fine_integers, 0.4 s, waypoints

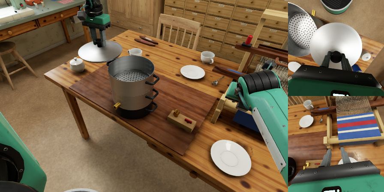R 721 -328 221, 61 12 -78, 18 -98 -1, 32. L 585 268 300, -1 1 -100, -27 96 1, 33. Base. Camera 161 -357 661, 55 48 -68, 65 -76 0
72058,-32787,22071,-28937,-2527,-10083,3165,58471,26813,29990,4245,-31035,-105,3342,0,0,0

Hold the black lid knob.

72068,-32860,22027,-28923,-2522,-10081,3165,59902,13725,30159,1949,-31301,-114,0,-6,0,0
